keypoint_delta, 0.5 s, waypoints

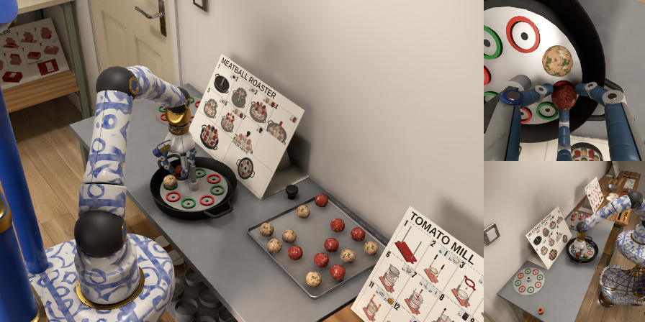R -184 1190 1503, -1 100 0, -33 0 94, 40, tips 0 -29 146, 24 14 146, -24 14 146. Base. Camera 1235, 0 61 79, 100 0 0

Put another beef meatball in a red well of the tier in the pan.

R501473499502500495498500506t500499500i503501500m498501500
